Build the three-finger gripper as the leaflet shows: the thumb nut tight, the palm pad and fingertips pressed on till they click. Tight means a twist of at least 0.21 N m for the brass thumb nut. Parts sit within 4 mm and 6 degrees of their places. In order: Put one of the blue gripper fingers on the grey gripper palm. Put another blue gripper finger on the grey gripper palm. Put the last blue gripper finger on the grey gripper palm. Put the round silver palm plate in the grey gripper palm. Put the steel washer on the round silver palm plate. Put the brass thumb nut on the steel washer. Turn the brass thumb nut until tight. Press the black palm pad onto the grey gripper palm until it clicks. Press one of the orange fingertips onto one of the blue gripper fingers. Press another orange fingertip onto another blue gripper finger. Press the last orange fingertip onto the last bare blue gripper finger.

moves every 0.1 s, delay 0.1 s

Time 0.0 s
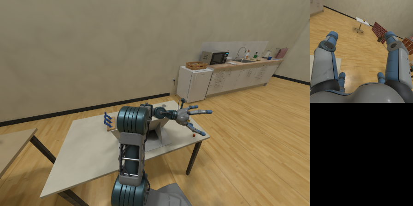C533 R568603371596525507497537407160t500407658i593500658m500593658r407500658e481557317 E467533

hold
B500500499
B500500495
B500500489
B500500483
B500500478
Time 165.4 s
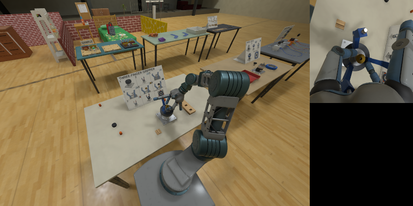C546 R523640382449586496493500600039t500471657i623500639m500529657r379500641e562550326 E476547

R500500500
hold
hold
R499502501500488500500
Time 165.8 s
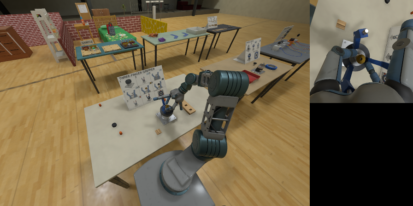C546 R523640382449586496493500600039t500471657i624500638m500529657r376500638e562550326 E476547

R499504502500475500500
R499504504500469500500
R499502503500471500500t500505500m500496500
R499501501500482500500
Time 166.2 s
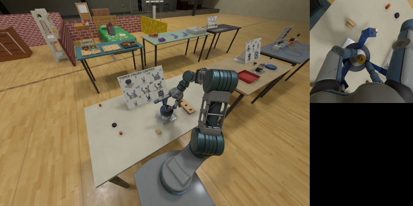C546 R523641382455586477455500589037t500472657i624500638m500528657r376500638e561556339 E476547

R500500500499493500500t500505500
Rt500505500m500496500
Rt500505500m500496500
Rt500499500
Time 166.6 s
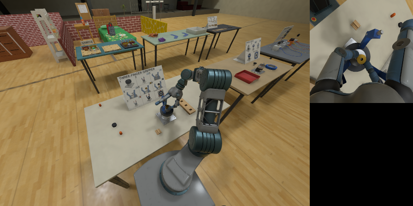C546 R523641382456586474449500586027t500478658i624500638m500523657r376500638e560557341 E476547

Rt500499500m500496501
Rt500509496i499500501m500489495r501500501
Rt500518491i496500504m500479488r504500504
Rt500519491i493500506m500478487r507500506
R499500500500502500500t500513494i493500506m500484492r507500506
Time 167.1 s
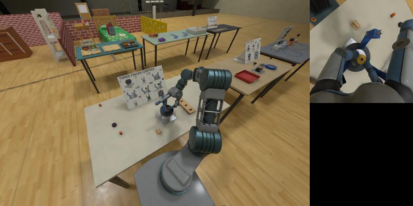C546 R523641382456586474450501586023t500479657i622500640m500521657r378500640e560557341 E476547

R500500500500509500500t500514493i493500506m500481490r507500506
R500500499501517500500t500516492i493500505m500478488r507500505
R500499499501521500500t500518491i493500505m500475486r507500505
R500499499500522500500t500519490m500474484r506500504
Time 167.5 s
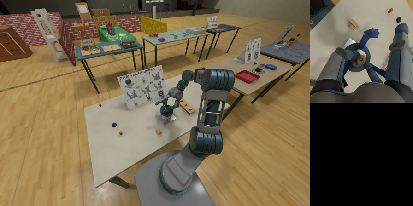C546 R523641382452586482465500594021t500480656i613500647m500521657r387500647e562554335 E476547

R500500499500522500500t500518491i494500504r507500504
R501499499500522500500t500519490i494500503m500471482r506500504
R501499499500523500500r506500504
R500500499500523500500i496500502m500471481r505500503e501492474
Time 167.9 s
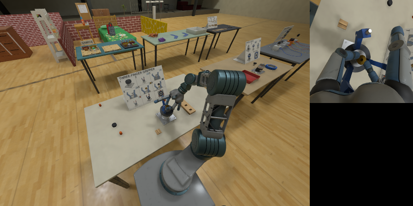C546 R523641381449586497495501600021t500481656i606500652m500521657r394500652e562550325 E476547

R500499499500523500500i494500503m500470481r502500501
R500499500500521500500i493500503
R499500501500514500500
Rr501500500
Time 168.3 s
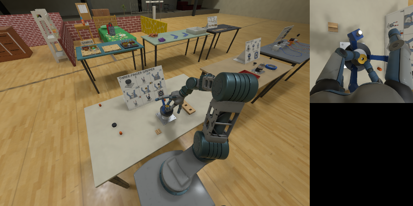C546 R524641381451586512525501597020t500481656i599500655m500520656r397500654e561547316 E476547

hold
Rr502500501
Rr504500502
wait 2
R499500500500500500500
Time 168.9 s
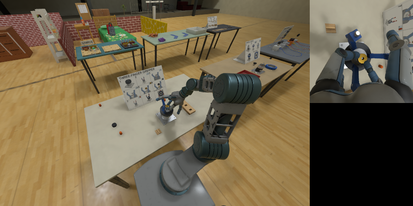C546 R524641381451586513527501596020t500481656i597500655m500520656r401500655e561547315 E476547

hold
R499500501
hold
R500500500
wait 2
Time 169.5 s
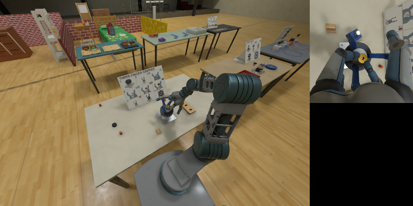C546 R524641381451586513527501596020t500481656i597500655m500520656r402500656e562547315 E476547

R499500500
Rt500513494m500479488r501500500
Rt500504498m500493497r501500500
Rt500499500m500501500r499500500
Rt500497500m500503500r499500500
Rt500494500i502500499m500505500r498500499
Rt500492500i514500493m500507500r487500492
Rt500493501i518500490r485500491
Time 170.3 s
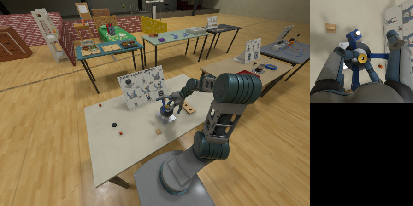C546 R524641381451586513527501596032t500475656i601500654m500526657r399500654e562547315 E476547

Rt500496501m500503501r483500489
R500499501500496500500i514500490r485500489
R498497503501479500500i510500492
R497496505501466500500i508500493r493500494
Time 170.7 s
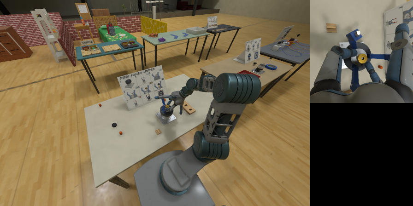C546 R524641381450586508515500599039t500471657i619500642m500529658r380500641e562548319 E476547

R498498504500475500500
hold
Rr499500499
R500500500500500500500i501500499
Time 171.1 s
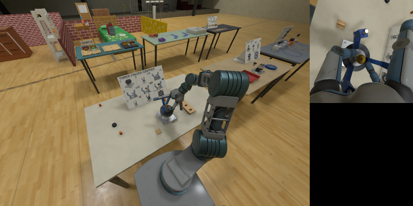C546 R523640382449586496493500600039t500471657i623500639m500529658r376500638e562550326 E476547

hold
R499501501500492500500
R499503502500480500500
R499504503499472500500
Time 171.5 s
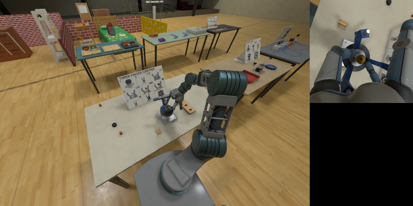C546 R523641382450586490480500598039t500471657i624500638m500529658r376500638e562552330 E476547

R499503503500469500500m500499500
R499501502500476500500t500504500m500495500
hold
Rt500504500m500495500
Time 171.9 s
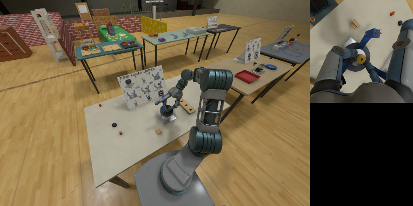C547 R523641382456586474450500586033t500474657i624500638m500525658r376500638e560557341 E476547

R501500499500500500500t500504500m500495500
Rt500504500m500495500
R500500500t500504500m500498500
Rt500501500m500497499
Rt500508496i498500502m500484492r503500503
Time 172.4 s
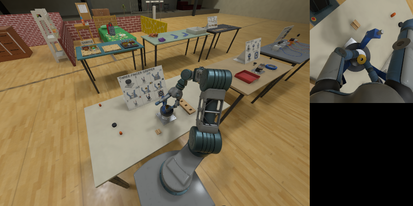C546 R523641382456586474449500586026t500477658i624500638m500522658r376500638e560557341 E476547

Rt500516491i495500505m500473484r507500506
Rt500521488i493500506m500467479
R500499500500506500500t500520489i493500506m500469480r507500505
R501499499500514500500i493500506r507500505
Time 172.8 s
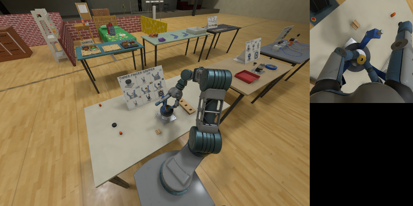C547 R523642382455586475452500588022t500479656i618500644m500520657r383500644e561557340 E476547

R501499498500520500500i493500505r507500505
R501499498500522500500i494500504r507500505
R500499498500522500500t500518490i495500503m500469481r507500505
R501499499500522500500i494500504r507500504
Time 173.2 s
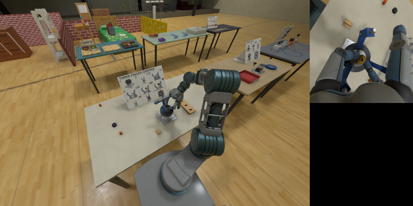C546 R523642382450586490481500598020t500480655i610500649m500520657r391500650e562552331 E476547

R501499499500522500500t500517491i493500504r507500504
R500499499500522500500i493500504m500469480r506500503e502492473
R500499499500523500500r506500503
R500499499500523500500i496500502r506500503
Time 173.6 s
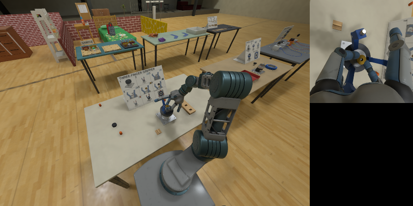C546 R523641382449586506512500599022t500480655i603500653m500521658r398500654e562549320 E476547

R500499499500517500500i496500502
R499499500500508500500m500467478
R497500501500502500500
Ri497500501m500469480
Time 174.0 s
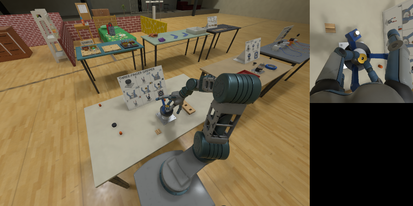C546 R524642381451586513527501596020t500480655i599500655m500519657r402500656e561547315 E476547

R496499501
hold
hold
R499500500500500500500
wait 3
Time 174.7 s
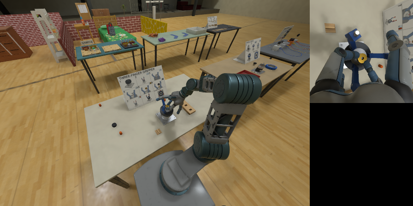C546 R524642381451586514528501596020t500480655i597500656m500519657r403500656e562547315 E476547

R500500500500500500500
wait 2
R499500500
Rt500516492m500473483
Rt500507497m500487494
Rt500499500m500501500
Rt500497500m500503500
Rt500496500m500504500
Rt500493501i510500495m500507500r490500495
Rt500492501i518500490m500508500r485500491
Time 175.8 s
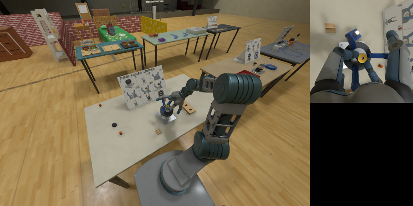C546 R524641381451586514528501596028t500476656i597500656m500523657r402500656e562547315 E476547

Rt500497501i518500489m500505500r485500491
Ri515500489r486500490
R499498502500486500500t500501501i511500491r488500491
R497496504500467500500i508500493r490500492
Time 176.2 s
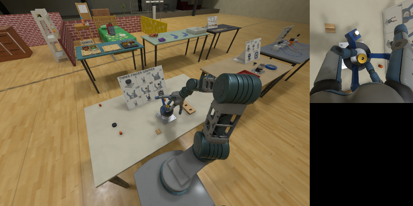C546 R524641381451586513526501597038t500471657i617500644m500528657r385500645e562547317 E476547

R497497504500469500500i505500496r493500494
R498499502500485500500
R500499499500496500500
Ri501500499
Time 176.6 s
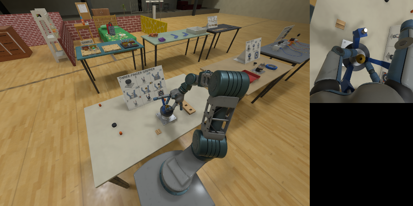C546 R523640382450586496493500600038t500471658i623500639m500529657r377500638e562550326 E476547

hold
hold
hold
R499499500
hold
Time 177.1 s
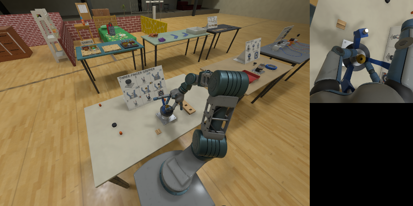C546 R523640382450586496493500600038t500471658i624500638m500529657r376500638e562550326 E476547

hold
R499500500
hold
hold
R501502500500497501500
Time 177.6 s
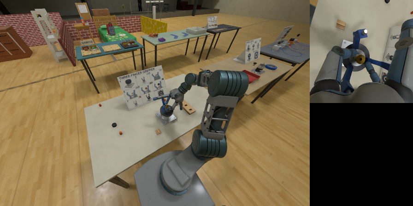C546 R523640382450586496493500600038t500471658i624500638m500529657r376500638e562550326 E476547

R501503500501495501500
R501504501501496500500
R500503500
hold
